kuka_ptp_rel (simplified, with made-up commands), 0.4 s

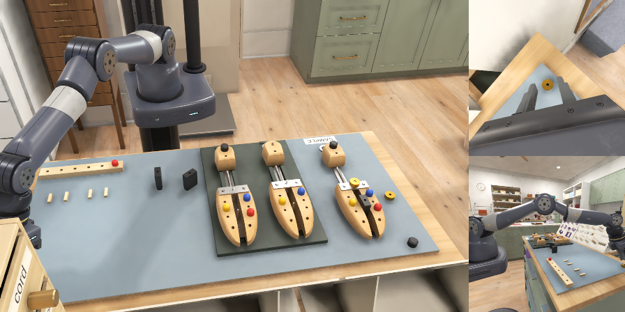R joints 33 77 20 -3 59 9, 701 -425 52, 31 -26 -91, -65 -76 -1, 42. Torso joints 541. Base. Camera 1285 -153 766, -72 25 -64, 32 95 1

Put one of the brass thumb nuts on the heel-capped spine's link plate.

PTP_REL {A1 -0.12, A2 -0.36, A3 0.77, A4 -0.07, A5 -0.39, A6 0.17}
